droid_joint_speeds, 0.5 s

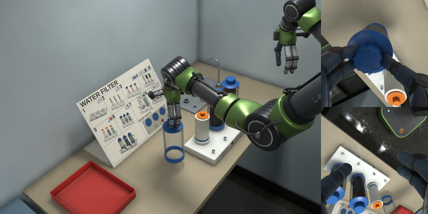R joints 1 8 117 -16 -100 -152, 496 -240 1140, -16 12 -98, -80 57 20, 66, tips 0 -42 145, 12 41 147, -12 41 147. L joints -3 26 71 16 -65 147, 678 172 1029, -4 8 -100, 84 -54 -7, 31, tips 0 16 145, 12 -33 147, -12 -32 147. Torso joints 833. Base. Camera 8 790 1774, 61 -52 -60, -68 -73 -6

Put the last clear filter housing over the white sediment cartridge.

[0.00, 0.00, 0.00, 0.00, 0.00, 0.00, 0.48, 0.000, 0.000, 0.000, 0.000, 0.000, 0.000, 0.000, 0.000, 0.000, -0.26, 0.16, 0.41, -0.12, -0.53, 0.28, 0.88, 0.000, -0.016, -0.010, 0.000, 0.017, -0.008, 0.000, 0.014, -0.007, 0.000, 0.000, 0.000, 0.000]
